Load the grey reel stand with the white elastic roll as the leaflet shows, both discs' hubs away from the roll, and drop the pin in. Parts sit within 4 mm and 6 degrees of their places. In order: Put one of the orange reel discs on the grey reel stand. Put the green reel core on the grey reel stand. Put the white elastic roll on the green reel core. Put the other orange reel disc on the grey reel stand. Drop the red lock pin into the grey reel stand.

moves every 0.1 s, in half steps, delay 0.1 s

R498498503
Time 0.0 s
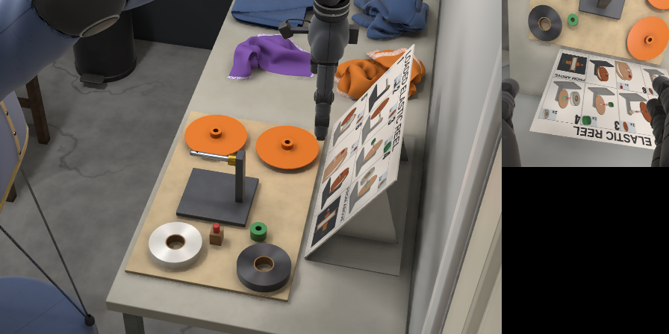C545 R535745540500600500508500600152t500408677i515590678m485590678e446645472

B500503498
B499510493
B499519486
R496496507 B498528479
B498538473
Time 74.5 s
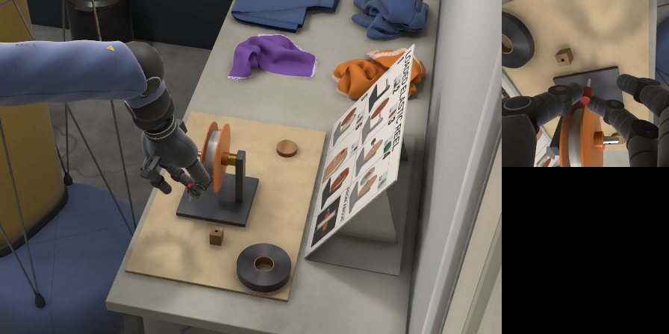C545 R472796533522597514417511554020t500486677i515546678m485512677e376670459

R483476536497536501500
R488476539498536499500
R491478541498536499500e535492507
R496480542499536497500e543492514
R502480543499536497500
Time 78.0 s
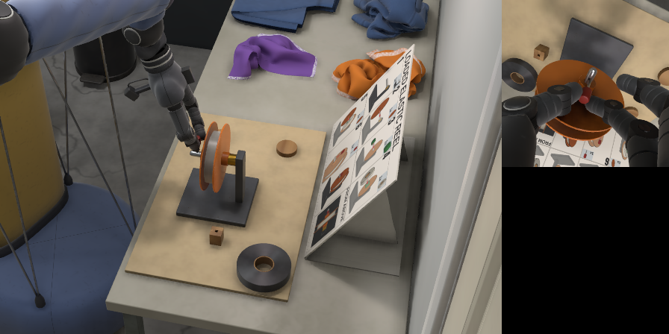C545 R474788559532594489490515598021t500485677i515546678m485511677e413667473

R498484511496500500500
R498488515494500499500
hold
R500498504497500501500
R499498502
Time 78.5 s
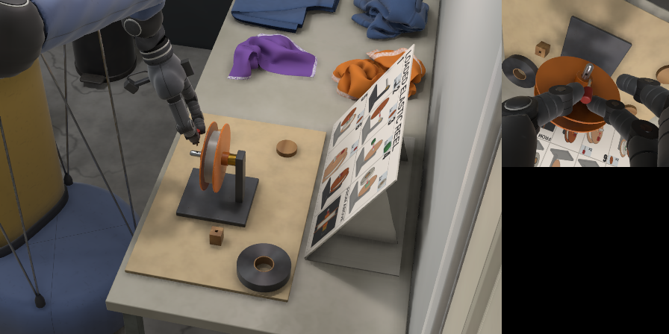C545 R474785561533593486490518598020t500487677i515546678m485513677e418664476

hold
R499498502
R500500500
R499500497503500499500
R499500495504500498500
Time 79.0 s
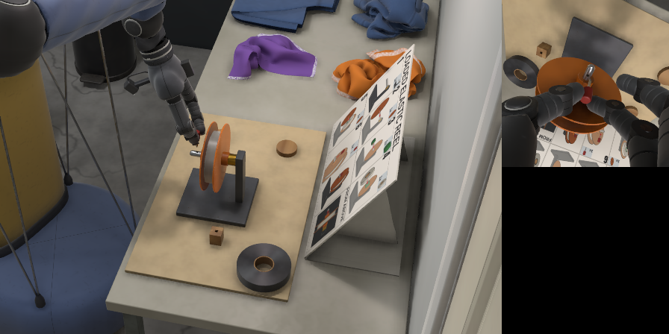C545 R473785560532594486490518598020t500487677i515546678m485513677e418664476

R499502495504500498500
R498504499503500499500
R500504500
R501506503
R501506503
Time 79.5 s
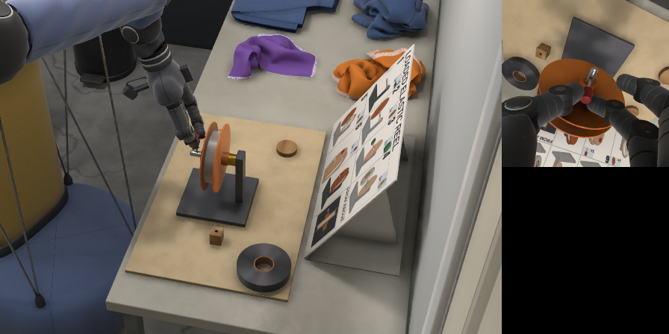C545 R473787558533594489491515598020t500487677i515546678m485513677e413667473

R499504502
R498504503
R498506503
R498506503
R500506504
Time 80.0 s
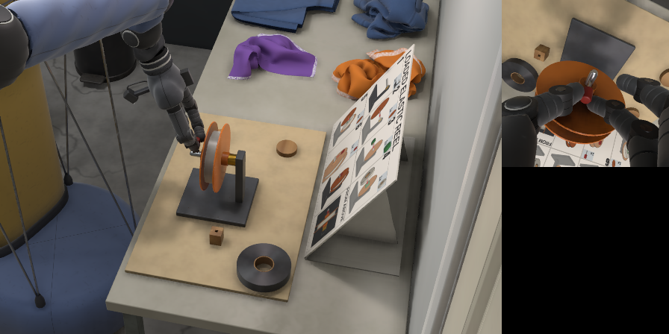C545 R473789558533594489491515598020t500487677i515546678m485513677e412669473

R501506503
R499506502
R499506502
R501506503
R501504503500500500500
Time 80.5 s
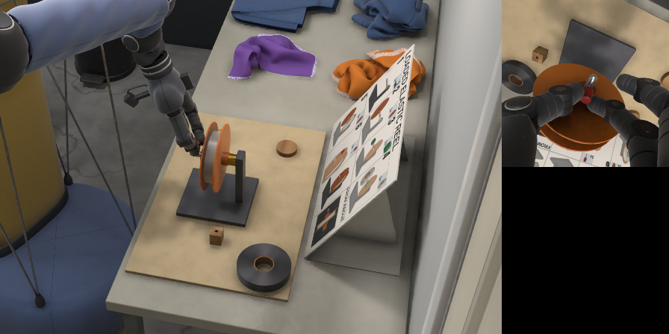C545 R473791558533594489491515598020t500487677i515546678m485513677e412671473

R498504503
R498504503
hold
hold
R501498503t500496500m500488495
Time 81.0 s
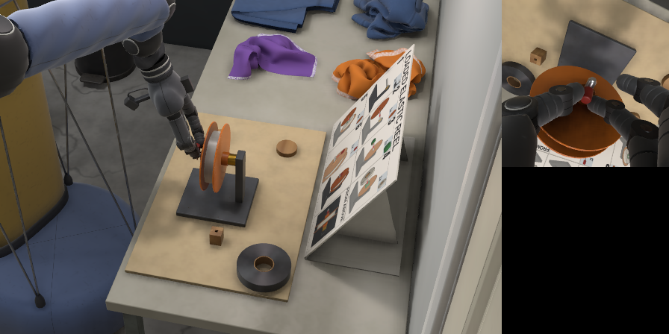C545 R473793558533594489491515598020t500487677i515546678m485513677e412672473

Rt500492498m500507499
Rm500507499
Rt500493497m500507499
Rt500488500m500509500
Rt500492502m500510502
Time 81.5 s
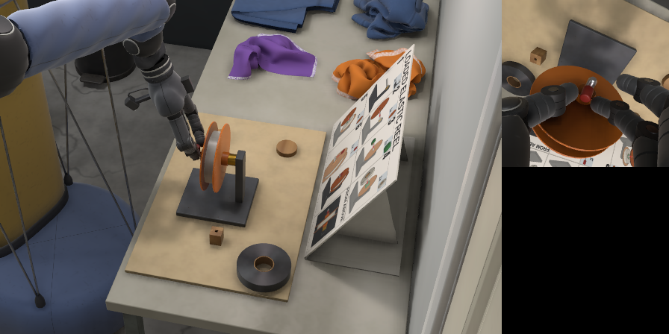C545 R474793558533594489491515598031t500479675i515546678m485518676e411672473

Rt500496502m500507502
Rm500503502
hold
hold
Rt500501500
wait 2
R487482506t500486500i500494500m500514500
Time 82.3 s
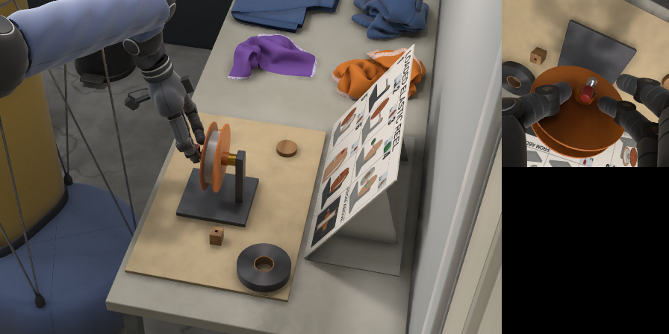C545 R474793558533594489491515598042t500472676i515546678m485527678e412672473

R473464509t500481500i500499500m500519500
R464448513500500500500
R455436517t500492500i500502500
R452434517e502432501
R456436515i500501500e509404508
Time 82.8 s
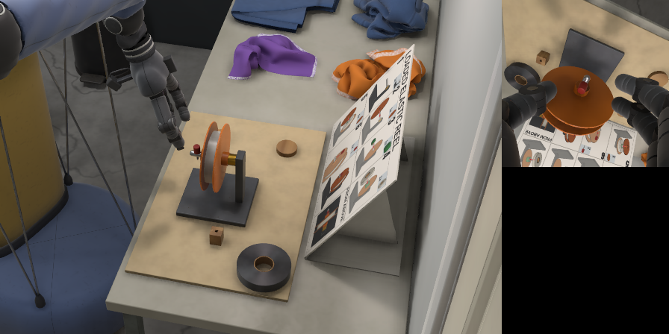C545 R465781561534593489491515598069t500454676i515545678m485545678e411665472

R466448514e508420510
R475464510e500454504
R487480506e490484494
R496492502e491496495
R499498502e491502495
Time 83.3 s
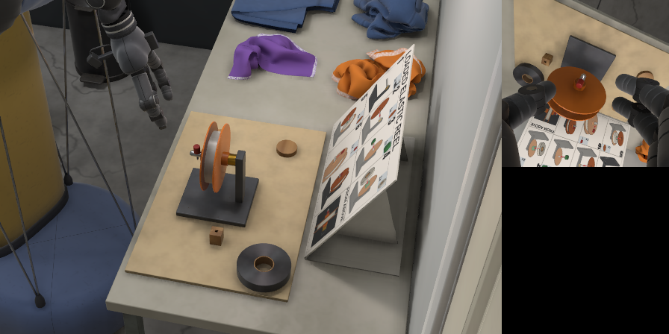C545 R458771563534594489491515598070t500453676i515545678m485545678e414648474

hold
hold
hold
hold
hold
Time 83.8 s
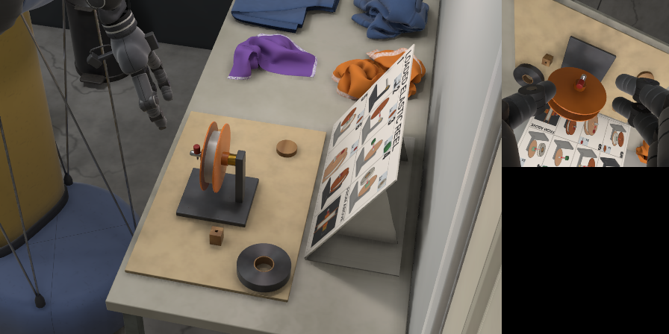C545 R457771563533594489491515598070t500453676i515545678m485545678e414648474

hold
hold
hold
hold
hold
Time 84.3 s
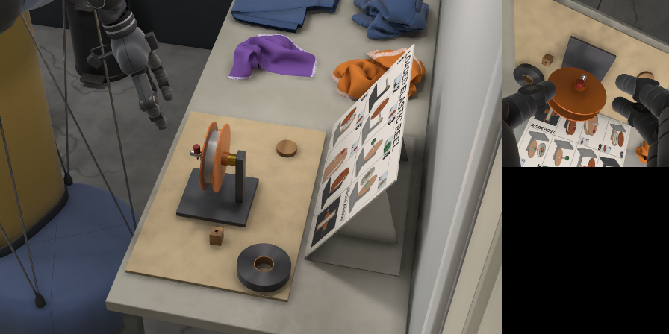C545 R458771563533594489491515598070t500453676i515545678m485545678e414648474

hold
hold
hold
hold
hold
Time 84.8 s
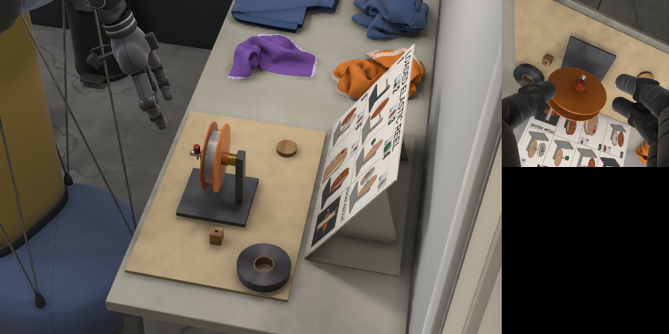C545 R458771563533594489491515598070t500453676i515545678m485545678e414648474

done
